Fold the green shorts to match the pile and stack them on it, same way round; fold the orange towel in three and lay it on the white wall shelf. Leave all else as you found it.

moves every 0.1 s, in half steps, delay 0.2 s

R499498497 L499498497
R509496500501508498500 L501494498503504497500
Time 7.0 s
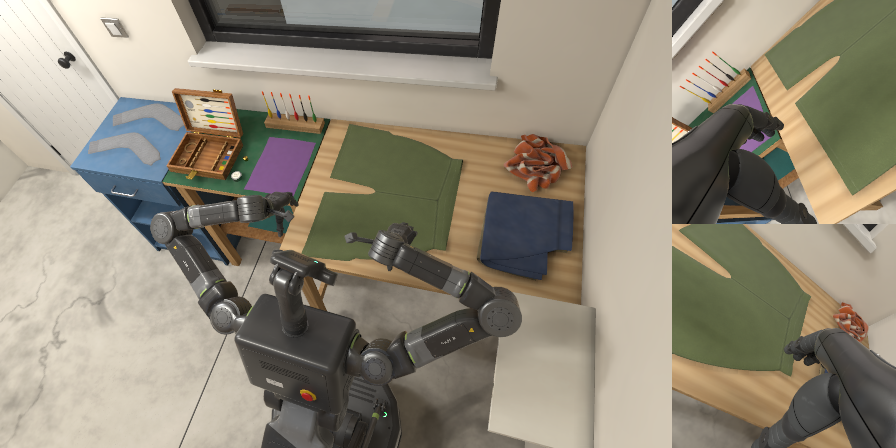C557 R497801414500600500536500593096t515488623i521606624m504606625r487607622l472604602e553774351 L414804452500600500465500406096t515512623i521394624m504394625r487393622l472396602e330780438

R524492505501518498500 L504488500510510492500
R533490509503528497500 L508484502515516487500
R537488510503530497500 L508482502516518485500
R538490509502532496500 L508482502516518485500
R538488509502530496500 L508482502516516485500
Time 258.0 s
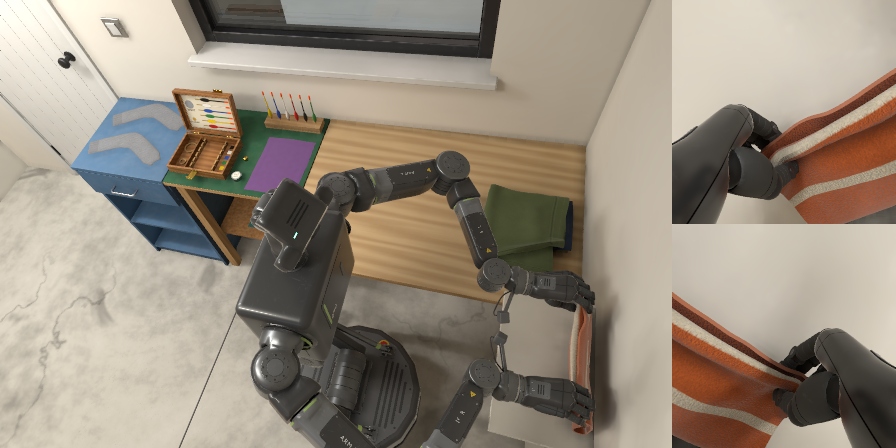C557 R588786301569569480566428480003t514542622i522559625m504560626r487554622l472555609e487755257 L604786355569569479433572520001t519457622i522439626m503443625r488447622l473445610e535759447

hold
hold
hold
L496496498
hold
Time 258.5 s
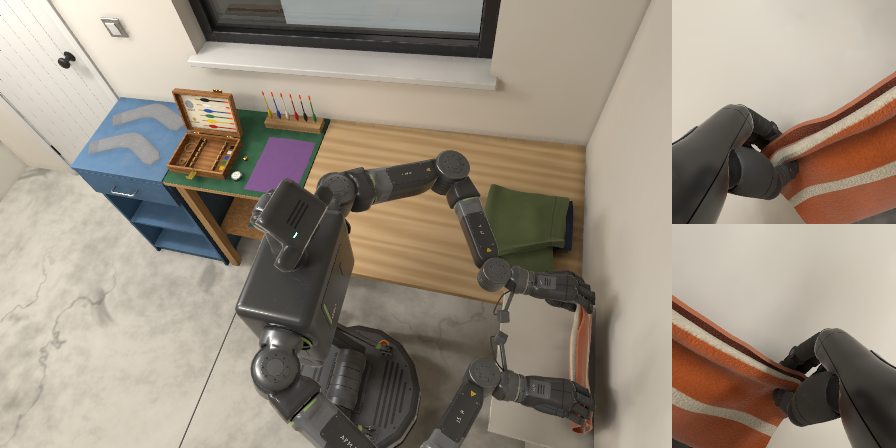C557 R588786301569569480566428480003t514542622i522559625m504560626r487554622l472555609e487755257 L604786355569569479434572520001t519457622i522439626m503443625r488447622l473445610e535759447

hold
hold
hold
L497498501
hold
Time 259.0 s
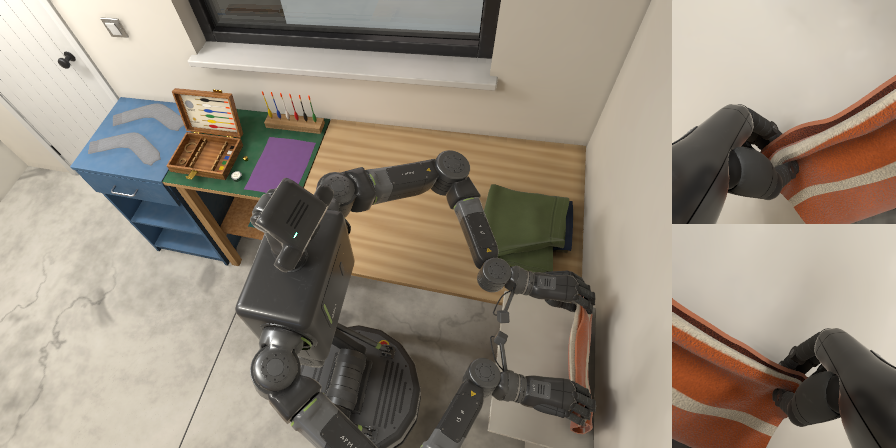C557 R588786301569569480566428480003t514542622i522559625m504560626r487554622l472555609e487755257 L604786355569569479434572520001t519457622i522439626m503443625r488447622l473446610e535759446

R498498499
R503504497 L503504497
R510510493 L511512496
R514514493 L514516493
R513516495e506502507 L513516495
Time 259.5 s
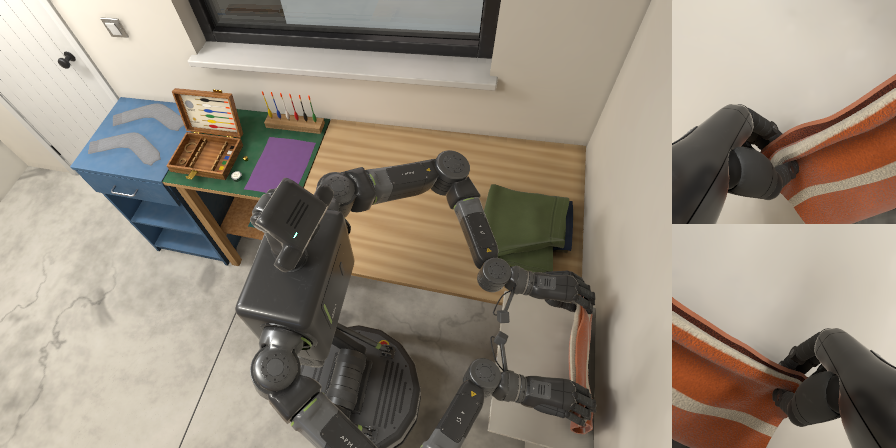C557 R589786301569569479566428480003t514542622i522559625m504560626r487554622l472555609e487756257 L604786355569569479434572520001t519457622i522439626m503443625r488447622l473446610e535759446

R505516498 L505514498
R498514499 L497516501e501502494
R493516501 L493516501
R493516501 L493516501
R493518501 L493518501
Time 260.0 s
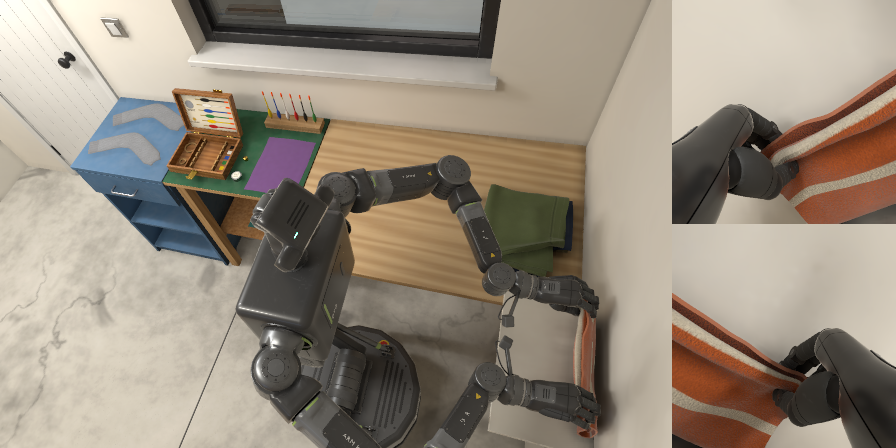C557 R591791300569569480566428480003t514542622i522559625m504560626r487554622l472555609e488757258 L607791354569569479433572520001t519457622i522439626m503443625r488447622l473446610e535761444

R493518501 L493518501
R488516503 L488516503
R480512506 L480514506
R475512506 L477512507
R475512506 L475512506
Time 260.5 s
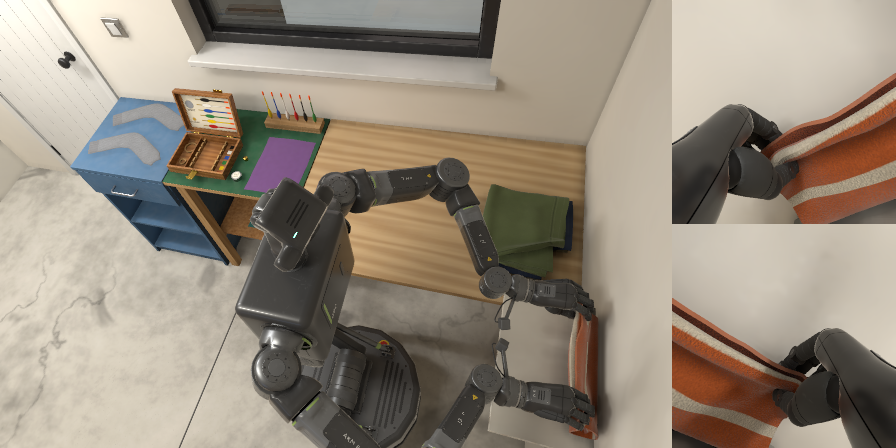C557 R590796301569569480566428480003t514542622i522559625m504560626r487554622l472555609e488760259 L605796354569569479434572520001t519457622i522439626m503443625r488447622l473446610e535764444

R475512506 L475512506
R477512507e496504498 L477512507
R477518507 L476516509
R477518507501500503500 L474518508501500503500
R474522508 L474520508e496506505
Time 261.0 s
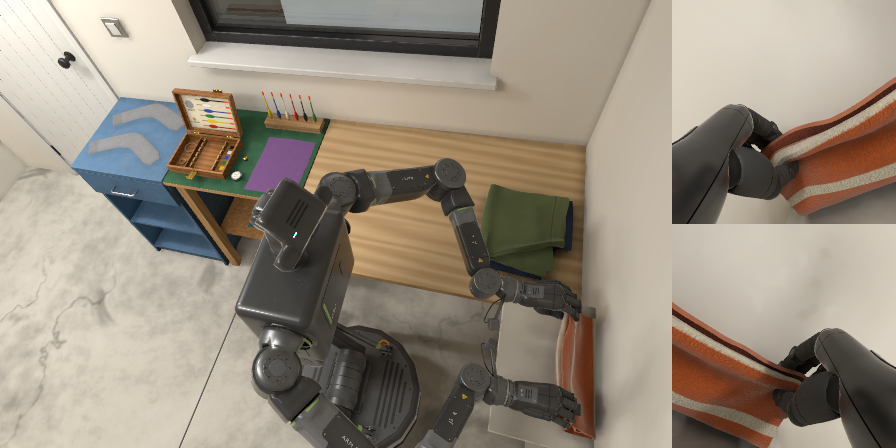C557 R584800302569569480566428480003t514542622i522559625m504560626r487554622l472555609e486762258 L600799356569569479434572520001t519457622i522439626m503443625r488447622l473446610e533766446

R474520508 L475520506e496506505
R472520507 L475520506e496508505
R474520508501500503500 L475522506501500503500
R478520505 L477520507
R480518504 L480518506
